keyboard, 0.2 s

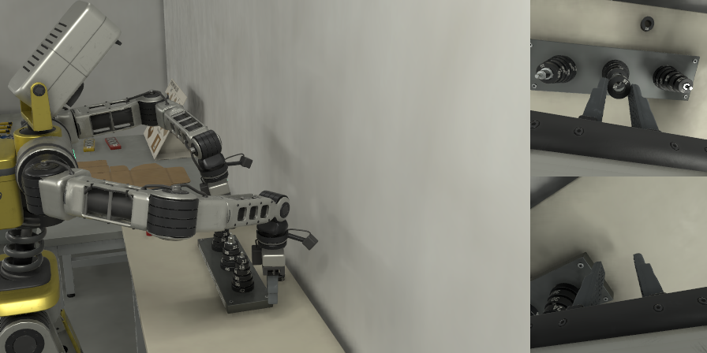R 15 741 1309, 0 100 0, 5 0 -100, 40. L -92 663 1535, 24 97 3, 15 -1 -99, 29. Base. Camera 813, 0 33 94, 100 0 0

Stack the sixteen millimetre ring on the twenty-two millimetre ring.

L> f14 x10
